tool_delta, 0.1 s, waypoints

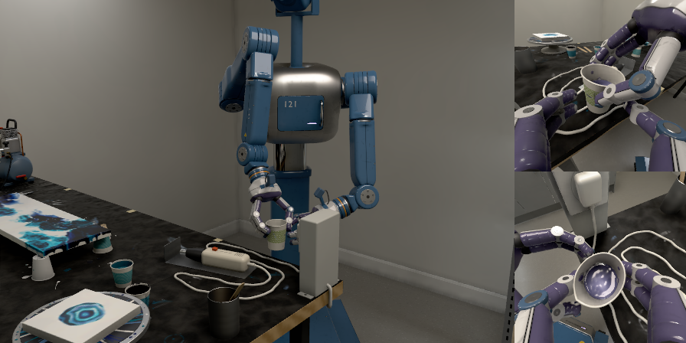R 46 483 1275, 28 75 -60, -91 0 -42, 49, tips 0 -34 145, 12 33 146, -12 33 146. L 81 498 1285, -91 34 -23, -25 0 97, 66, tips 0 42 146, 12 -41 146, -12 -41 147. Camera 586, 0 25 97, 100 1 0

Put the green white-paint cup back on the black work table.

R502514489499500501486t500505499i500496499m500497500 L495499458501500500501t500501500i500500500m500500500
